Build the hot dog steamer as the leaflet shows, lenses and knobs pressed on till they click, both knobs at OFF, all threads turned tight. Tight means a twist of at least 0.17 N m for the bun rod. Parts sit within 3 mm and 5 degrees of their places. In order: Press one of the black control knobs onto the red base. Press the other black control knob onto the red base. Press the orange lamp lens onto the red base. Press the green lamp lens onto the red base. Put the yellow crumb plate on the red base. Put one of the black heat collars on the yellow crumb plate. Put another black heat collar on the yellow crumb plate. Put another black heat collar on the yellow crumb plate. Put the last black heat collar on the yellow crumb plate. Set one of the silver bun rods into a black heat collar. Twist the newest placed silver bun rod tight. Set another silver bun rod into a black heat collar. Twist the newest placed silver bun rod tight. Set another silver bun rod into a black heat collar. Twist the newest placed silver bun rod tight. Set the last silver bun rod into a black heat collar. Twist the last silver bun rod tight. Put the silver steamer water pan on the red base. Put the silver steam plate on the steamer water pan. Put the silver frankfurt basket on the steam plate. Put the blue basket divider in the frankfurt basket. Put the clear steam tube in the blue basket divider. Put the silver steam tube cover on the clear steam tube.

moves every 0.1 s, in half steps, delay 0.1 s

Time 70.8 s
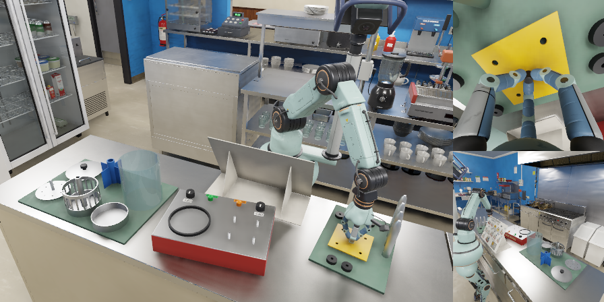C531 R616704452500600500400500493008t500487646i511506646m490506646e592581509

R449464497502494501500i485492491m515492491
R425462492500492500500t500512494i484491490m517491490
R406458492500492500500t500514492i482490488m519489488
R399458492500492500500i481490487m519489487
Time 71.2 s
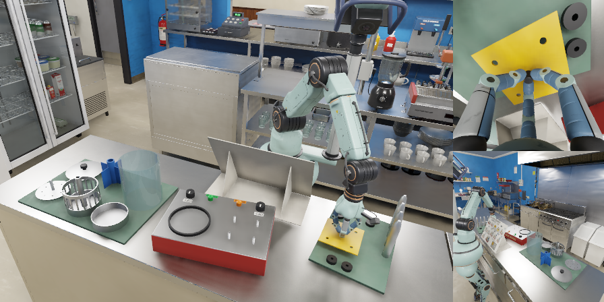C531 R603696451500600500401500489008t500487646i511506646m490506646e586576513

R399460492500492500500
R399460492500492500500
R399458492500490500500
R399460492501490503500
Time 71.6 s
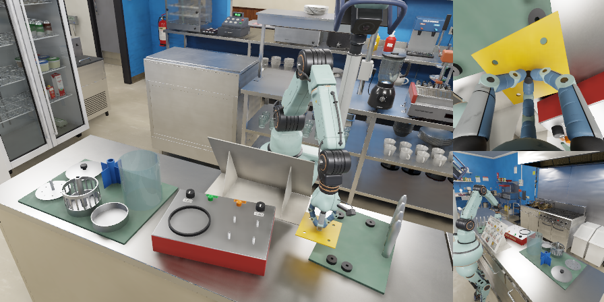C531 R581688449501600500401501483008t500488646i511506646m490506646e575572517

R399462492501492503500
R400464490500492500500
R397466490500490500500
R396470492501490503500
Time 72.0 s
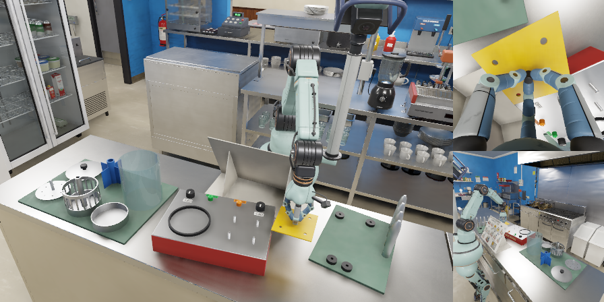C531 R559680447501600500403501476008t500488646i511506646m490506646e566570520

R396478492501490503500
R395488491500490500500
R395494491500490500500
R402498494499490502500
